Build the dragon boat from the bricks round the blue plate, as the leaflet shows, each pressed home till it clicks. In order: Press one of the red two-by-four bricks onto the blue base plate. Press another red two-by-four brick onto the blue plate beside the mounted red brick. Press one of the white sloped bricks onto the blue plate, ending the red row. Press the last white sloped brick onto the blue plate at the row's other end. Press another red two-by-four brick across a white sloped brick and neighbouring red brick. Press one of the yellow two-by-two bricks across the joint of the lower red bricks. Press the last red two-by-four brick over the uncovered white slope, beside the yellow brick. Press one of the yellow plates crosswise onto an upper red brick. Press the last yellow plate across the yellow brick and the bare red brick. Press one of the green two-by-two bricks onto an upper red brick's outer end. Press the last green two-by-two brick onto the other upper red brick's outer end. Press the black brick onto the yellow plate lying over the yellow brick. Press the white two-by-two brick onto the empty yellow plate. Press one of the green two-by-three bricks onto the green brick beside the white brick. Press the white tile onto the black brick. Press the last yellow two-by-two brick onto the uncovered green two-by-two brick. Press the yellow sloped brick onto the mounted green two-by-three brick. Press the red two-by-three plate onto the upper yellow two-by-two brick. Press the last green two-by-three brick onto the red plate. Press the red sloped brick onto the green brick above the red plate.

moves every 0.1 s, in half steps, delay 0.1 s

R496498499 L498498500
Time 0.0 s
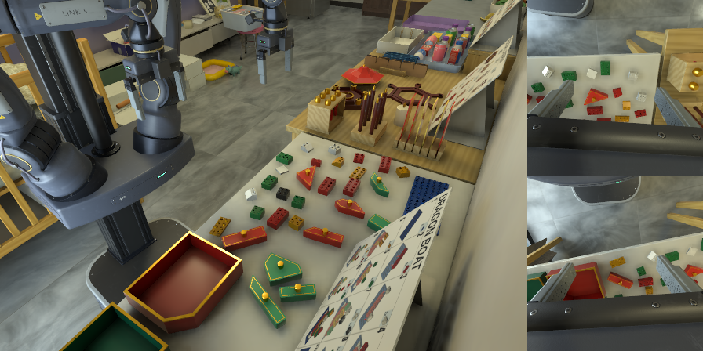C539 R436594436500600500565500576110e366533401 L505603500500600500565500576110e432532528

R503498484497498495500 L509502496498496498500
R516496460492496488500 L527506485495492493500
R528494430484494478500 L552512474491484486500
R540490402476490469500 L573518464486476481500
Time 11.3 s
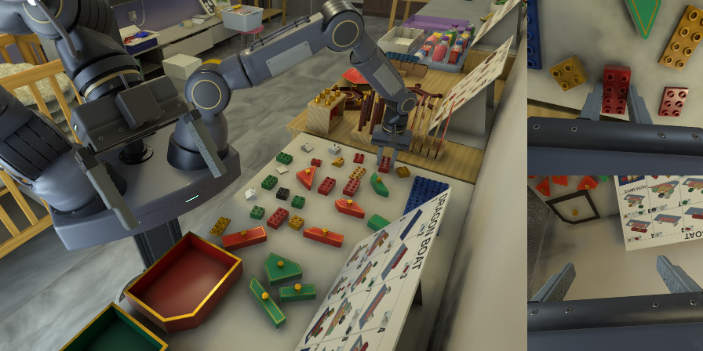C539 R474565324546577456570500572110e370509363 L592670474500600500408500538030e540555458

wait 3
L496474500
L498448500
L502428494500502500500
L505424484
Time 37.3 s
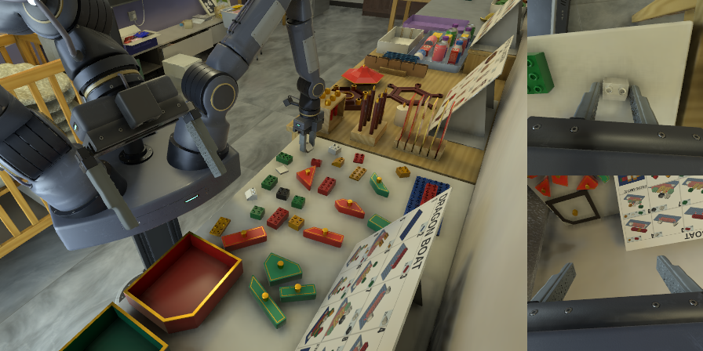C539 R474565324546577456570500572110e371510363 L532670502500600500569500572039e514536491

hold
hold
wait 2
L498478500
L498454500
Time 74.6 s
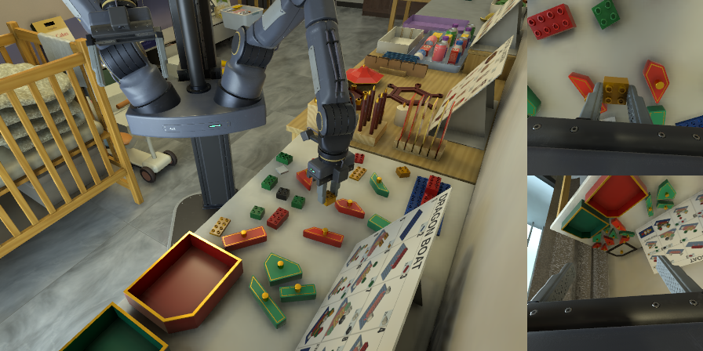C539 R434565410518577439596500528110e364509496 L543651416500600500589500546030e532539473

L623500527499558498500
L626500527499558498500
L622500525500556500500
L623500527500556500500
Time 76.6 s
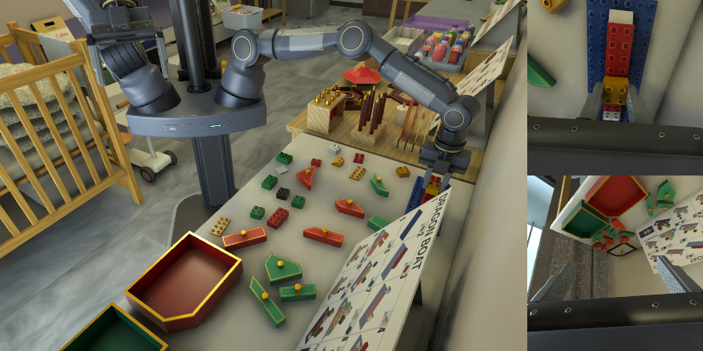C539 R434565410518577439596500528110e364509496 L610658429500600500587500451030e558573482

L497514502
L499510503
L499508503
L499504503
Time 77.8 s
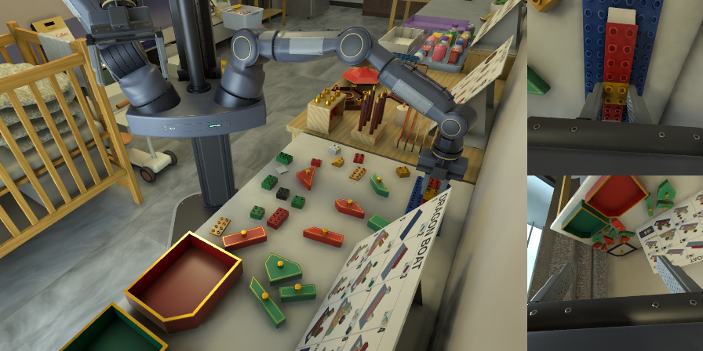C539 R434565410518577439596500528110e364509496 L611664429500600500587500451030e558577481

L498518501
hold
hold
L499508503
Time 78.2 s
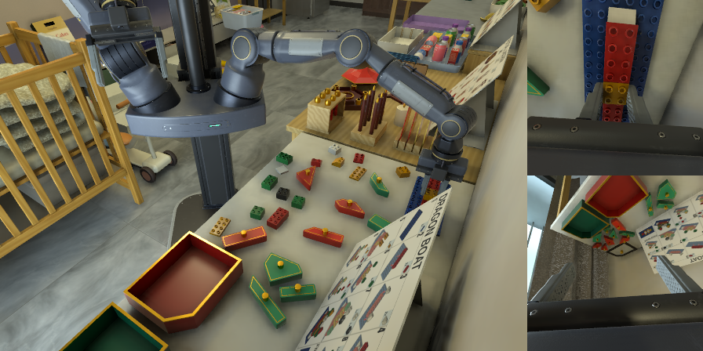C539 R434565410518577439596500528110e364509496 L611664429500600500587500451030e558578481

L498498504500500500514
hold
L497496502
hold
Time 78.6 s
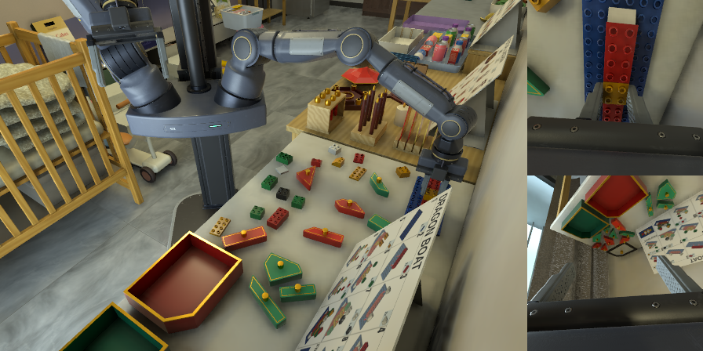C539 R435565410518577439596500528110e364509496 L610664429500600500587500451030e558577481

L498496501
hold
hold
hold
L498474501
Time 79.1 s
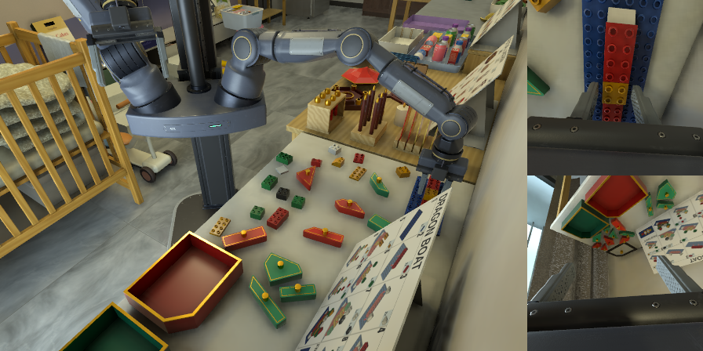C539 R434565410518577439596500528110e364509496 L611664429500600500587500451044e558577481

L496448501
L481432500
L458436499498502501495
L426458493e487424520
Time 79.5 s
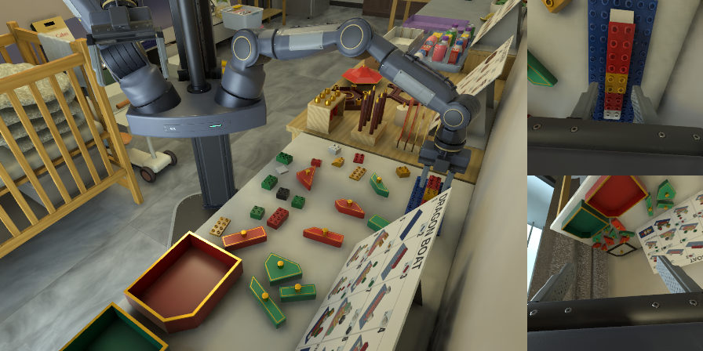C539 R434565410518577439596500528110e364509496 L608653429500600500587500451044e557565483

L397482489497502502500
L376498486497504502500
L367502487497504502500
L365502488497504502500
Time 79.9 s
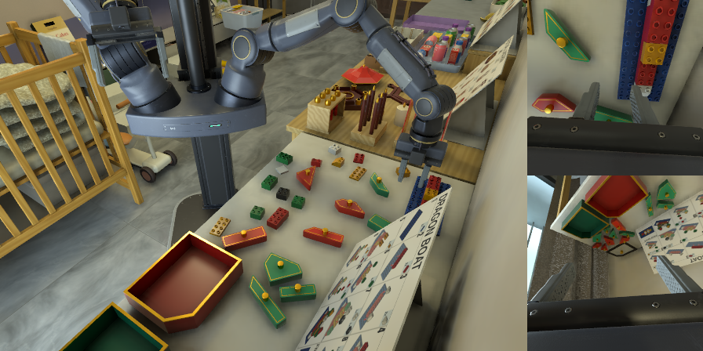C539 R434565410518577439596500528110e364509496 L586650426499600497586499449039e551549486

L363502487496504505500
L366504485496504505500
L369504486495504503500
L364504486
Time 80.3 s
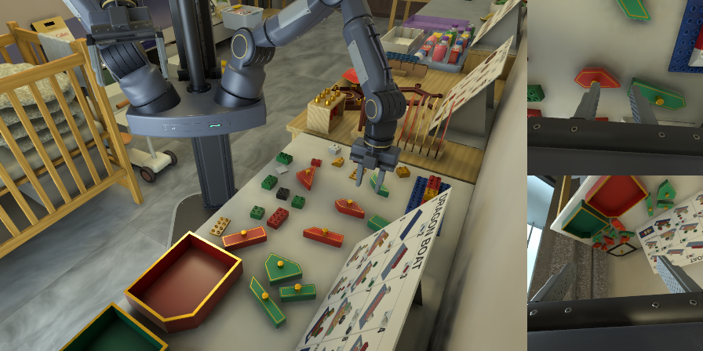C539 R434565410518577439596500528110e364509496 L556651423497600494585500447039e543540484

L365502488498502504500
L364502486496504505500
L370504488495504503500
L374504487
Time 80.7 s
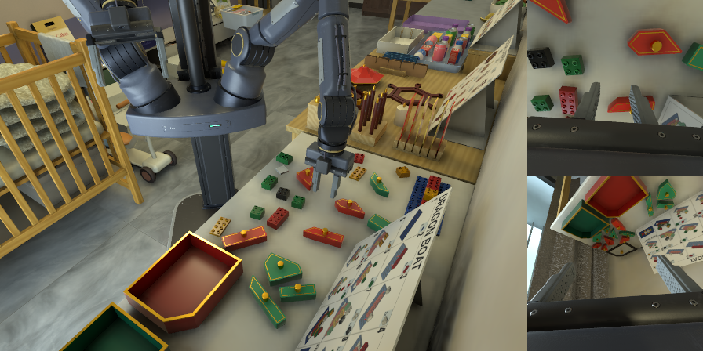C539 R434565410518577439596500528110e364509496 L528652420495599491583500445039e533535477

L392502489498502501500
L421500492
L447500496499502503500
L473500499
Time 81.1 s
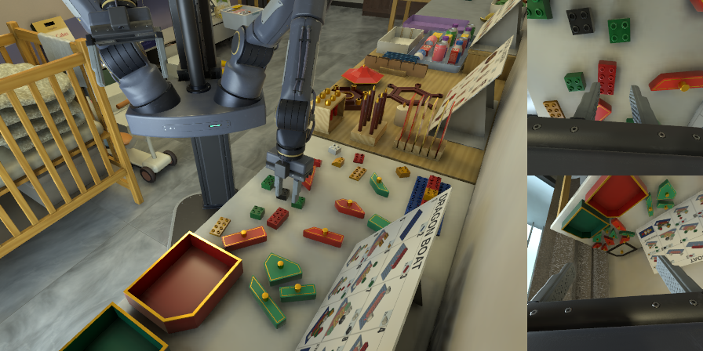C539 R434565410518577439596500528110e364509496 L507653418494599490583500444039e524534472

hold
L498498501
hold
L500500500499500498496
L497514495
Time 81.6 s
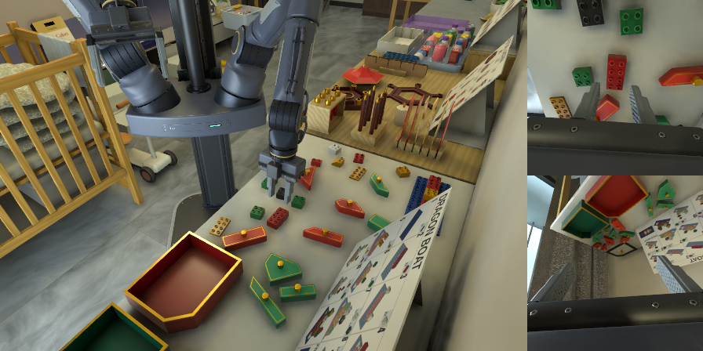C539 R434565410518577439596500528110e364509496 L504653418493599490582500443039e524534471

L493530493500500500500e503526479
L494540494
L498542497
L497544499
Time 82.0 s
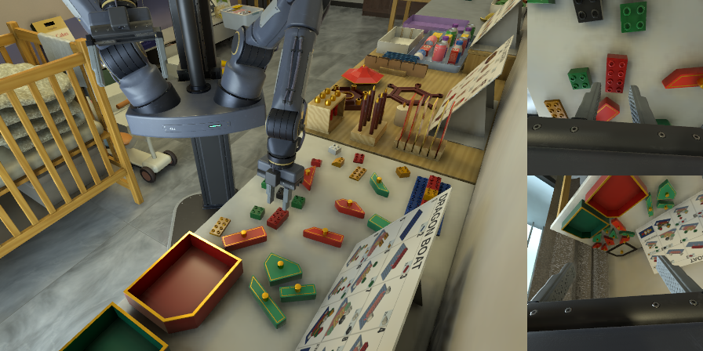C539 R434565410518577439596500528110e364509496 L504660416493599490582500443035e524540466

L498542501
L498536501
L501528502
L499514503
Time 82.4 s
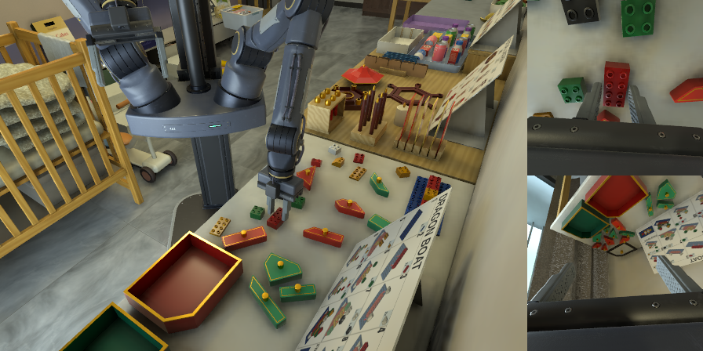C539 R434565410518577439596500528110e364509496 L503669416493599490582500443035e523545462

hold
hold
L498498501500500500465
hold
hold
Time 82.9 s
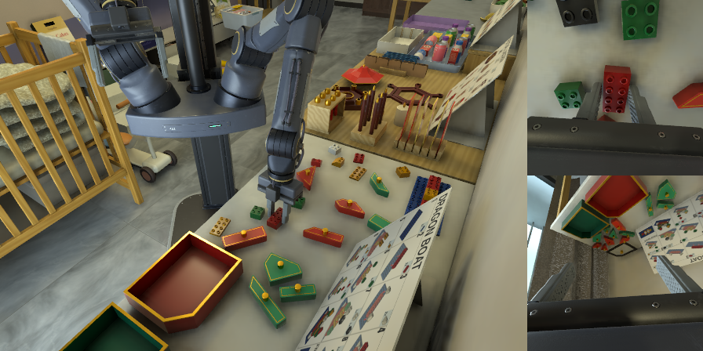C539 R434565410518577439596500528110e364509496 L503670416493599490582500443035e523546462

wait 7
L501500502
hold
hold
hold
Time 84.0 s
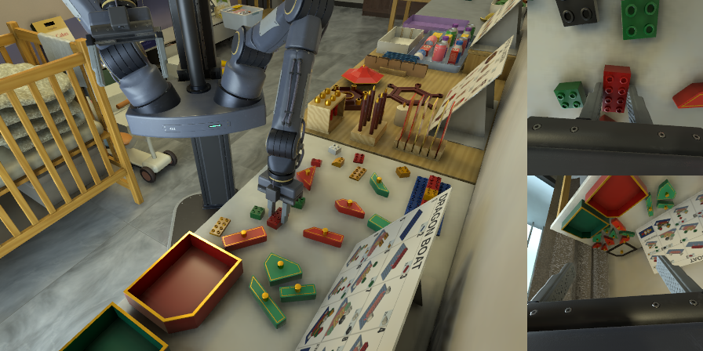C539 R434565410518577439596500528110e364509496 L503670416493599490582500443030e523546462

L501478502
L501456502
L503434501
L511424502500498500500
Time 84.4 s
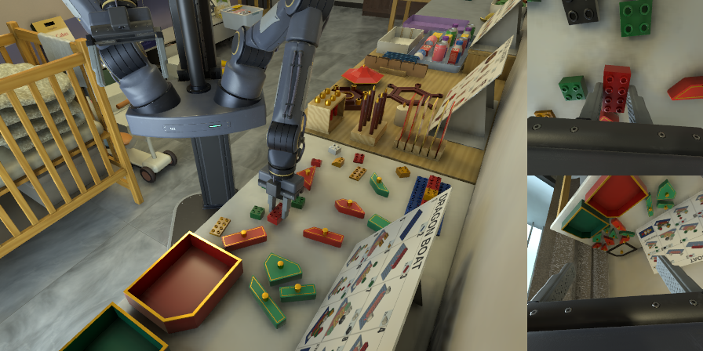C539 R434565410518577439596500528110e364509496 L504662416493599490582500443030e524540466

L540434502
L570456504
L596478504500498500500
L613492505500496500500
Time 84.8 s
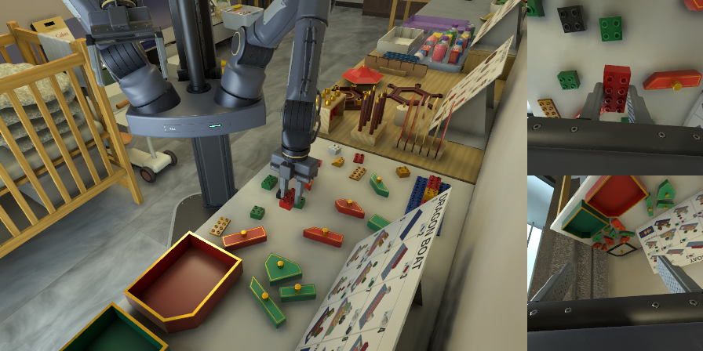C539 R434565410518577439596500528110e364509496 L518651416494599490583500445030e531536475

L619498506
L621500506500498500500
L621500506499496498500
L619500506
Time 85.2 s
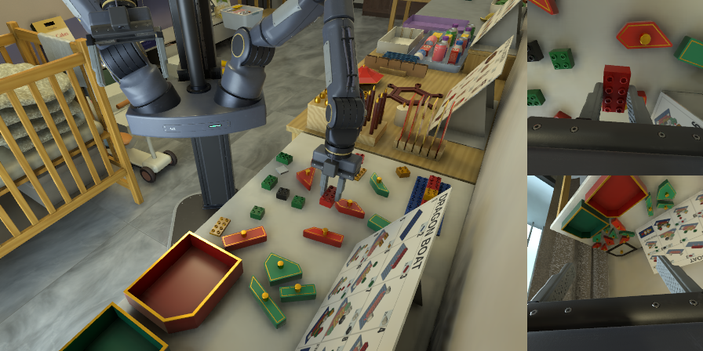C539 R434565410518577439596500528110e364509496 L544652417493599490585500447030e542541481

L619498506500496500500
L619498506
L620500507499498498500
L621500506499496498500
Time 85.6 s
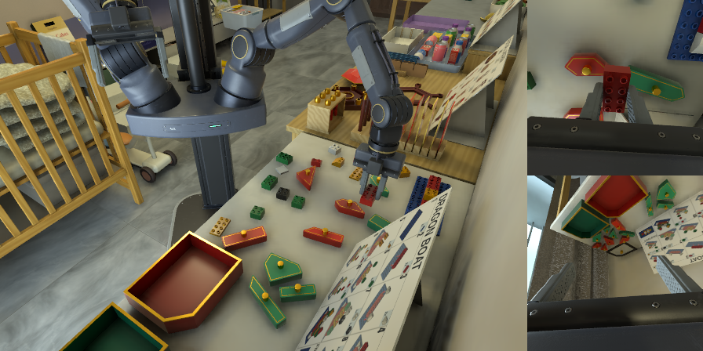C539 R434565410518577439596500528110e364509496 L571652418493599490586501448030e550549484

L620498505
L616500505499498498500
L609504505499498498500
L589508504
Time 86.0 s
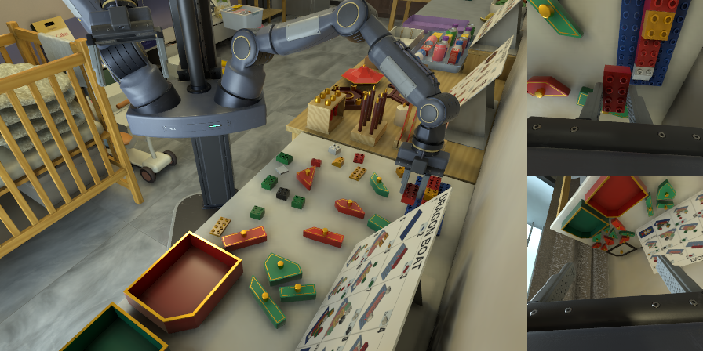C539 R435565410518577439596500528110e364509496 L596653419493599490587501450030e556564483

L559516502499498498500
L533520502
L511512502
hold
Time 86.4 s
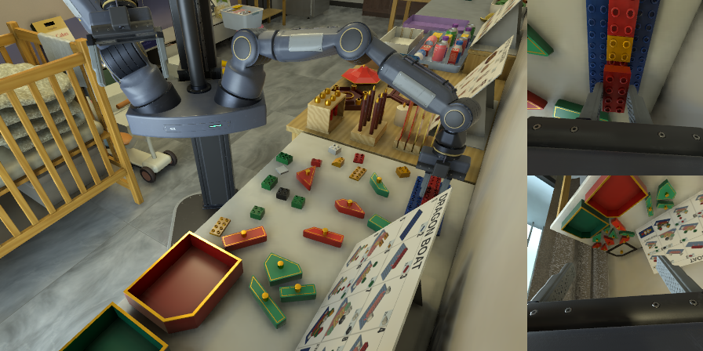C539 R434565410518577439596500528110e364509496 L605657419494599489587500451030e558575480

hold
hold
L498498501
L498502501
L497508499
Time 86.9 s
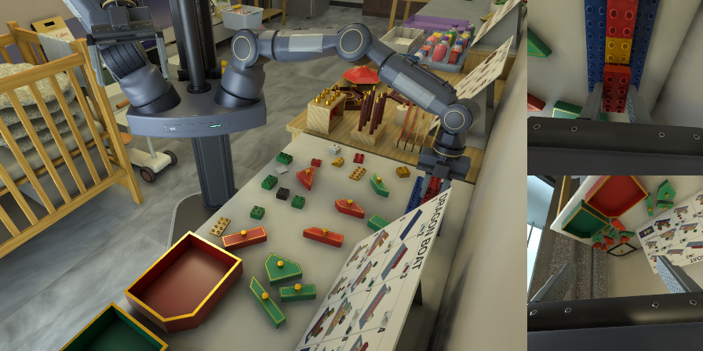C539 R434565410518577439596500528110e364509496 L605657419494599489587500451030e558575480

L497512499
L496514501
L497514502
L499512503
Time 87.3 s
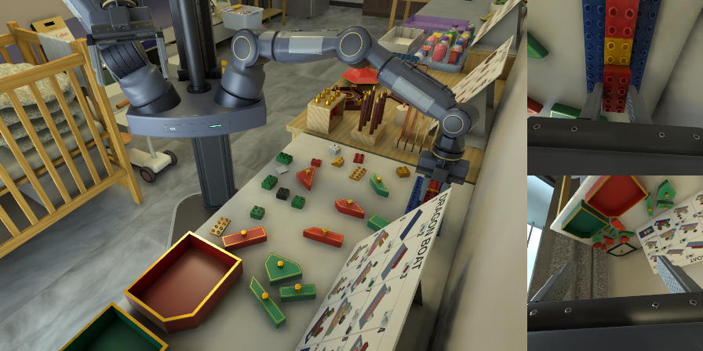C539 R434565410518577439596500528110e364509496 L605660419494599489587500451030e558577480

L499508503
L497506502
L497504502
L498502501
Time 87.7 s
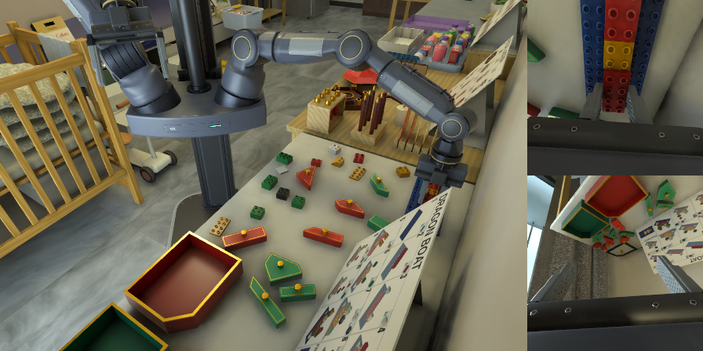C539 R434565410518577439596500528110e364509496 L605662419494599489587500451030e558578480

L499502503
L498502501
L498508501
L498518501
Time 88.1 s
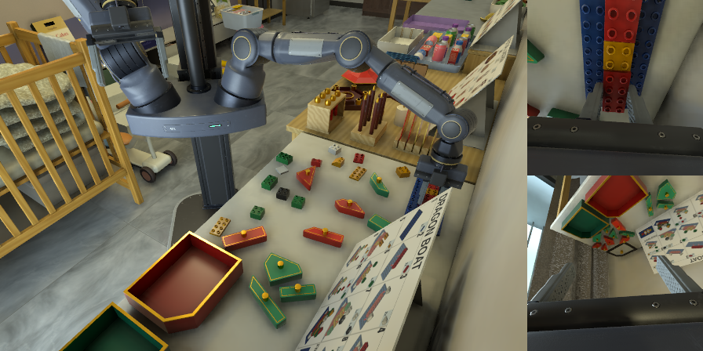C539 R434565410518577439596500528110e364509496 L605662419494599490587500451030e557579479

L497526502
L497534502
L497536502500500500500
hold
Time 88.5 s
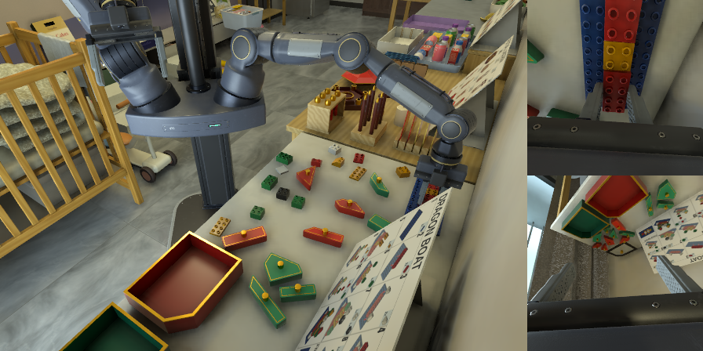C539 R434565410518577439596500528110e364509496 L605663419494599489587500451030e557580479

L497536502
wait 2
L497518502
L497500502
L497492502
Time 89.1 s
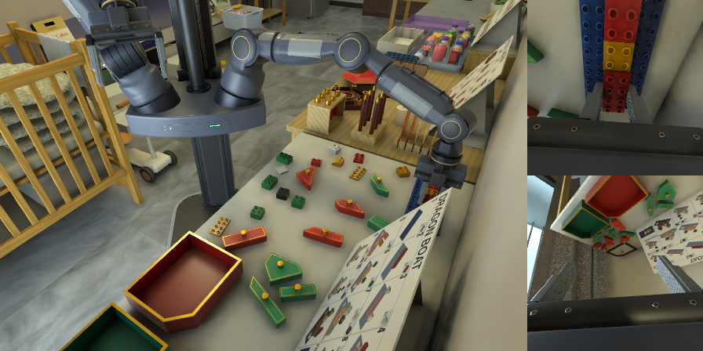C539 R434565410518577439596500528110e364510496 L605663419494599489587500451030e557579479

L497486502
L497484502
hold
hold
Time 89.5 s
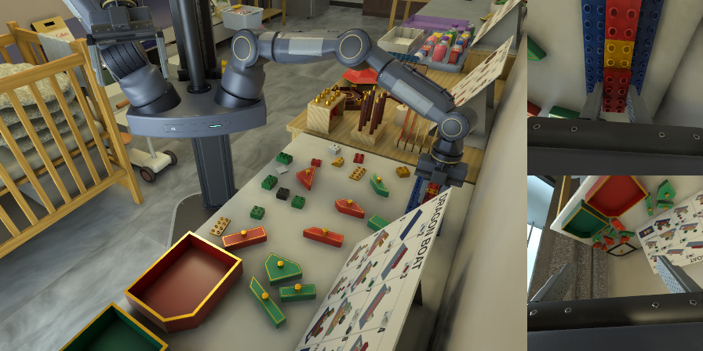C539 R434565410518577439596500528110e364509496 L605661419494599490587500451030e557577480

hold
L499500503
L499504503
L499506503
L498504501
L498502501
